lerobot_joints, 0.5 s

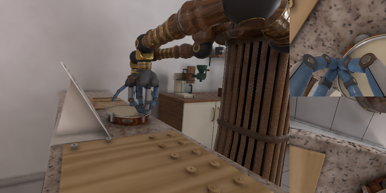R joints 76 88 -100 132 82 -82 -7, 497 -342 910, 2 3 -100, 46 89 4, 195, tips 0 -137 159, 138 0 162, 0 137 162, -138 0 162. L joints 24 92 -97 111 90 -83 -99, 574 -22 942, -1 0 -100, 100 -9 -1, 5, tips 0 13 175, 13 0 175, 0 -12 175, -13 0 175. Torso joints 286. Base. Camera 864 655 1121, -39 -91 -16, -92 39 3
{"right_j1.pos": 76.4, "right_j2.pos": 88.1, "right_j3.pos": -99.6, "right_j4.pos": 131.6, "right_j5.pos": 82.2, "right_j6.pos": -81.9, "right_j7.pos": -7.1, "right_grip.pos": 100, "right_thumb_x.pos": 0.0, "right_thumb_y.pos": -137.1, "right_thumb_z.pos": 158.9, "right_index_x.pos": 138.2, "right_index_y.pos": -0.1, "right_index_z.pos": 162.0, "right_middle_x.pos": 0.1, "right_middle_y.pos": 137.4, "right_middle_z.pos": 161.9, "right_ring_x.pos": -137.9, "right_ring_y.pos": 0.1, "right_ring_z.pos": 161.8, "left_j1.pos": 24.1, "left_j2.pos": 92.5, "left_j3.pos": -96.8, "left_j4.pos": 110.5, "left_j5.pos": 90.2, "left_j6.pos": -82.6, "left_j7.pos": -99.1, "left_grip.pos": 3, "left_thumb_x.pos": 0.0, "left_thumb_y.pos": 12.9, "left_thumb_z.pos": 175.5, "left_index_x.pos": 12.6, "left_index_y.pos": -0.1, "left_index_z.pos": 175.5, "left_middle_x.pos": -0.2, "left_middle_y.pos": -11.9, "left_middle_z.pos": 175.4, "left_ring_x.pos": -12.8, "left_ring_y.pos": 0.3, "left_ring_z.pos": 175.2, "t1.pos": 286.4, "forward.pos": 0.0, "left.pos": 0.0, "turn_left.pos": 0.0}

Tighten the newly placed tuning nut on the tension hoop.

{"right_j1.pos": 74.9, "right_j2.pos": 88.3, "right_j3.pos": -100.8, "right_j4.pos": 131.1, "right_j5.pos": 81.6, "right_j6.pos": -83.0, "right_j7.pos": -6.2, "right_grip.pos": 100, "right_thumb_x.pos": 0.0, "right_thumb_y.pos": -137.7, "right_thumb_z.pos": 158.8, "right_index_x.pos": 138.5, "right_index_y.pos": -0.1, "right_index_z.pos": 161.7, "right_middle_x.pos": 0.0, "right_middle_y.pos": 132.1, "right_middle_z.pos": 166.1, "right_ring_x.pos": -138.5, "right_ring_y.pos": 0.1, "right_ring_z.pos": 162.2, "left_j1.pos": 24.0, "left_j2.pos": 92.3, "left_j3.pos": -97.6, "left_j4.pos": 110.5, "left_j5.pos": 89.5, "left_j6.pos": -81.9, "left_j7.pos": -152.2, "left_grip.pos": 0, "left_thumb_x.pos": 0.0, "left_thumb_y.pos": 11.2, "left_thumb_z.pos": 174.6, "left_index_x.pos": 7.1, "left_index_y.pos": 0.1, "left_index_z.pos": 172.2, "left_middle_x.pos": -0.4, "left_middle_y.pos": -6.3, "left_middle_z.pos": 172.1, "left_ring_x.pos": -7.6, "left_ring_y.pos": -0.1, "left_ring_z.pos": 172.1, "t1.pos": 290.2, "forward.pos": 0.1, "left.pos": -0.1, "turn_left.pos": 0.0}
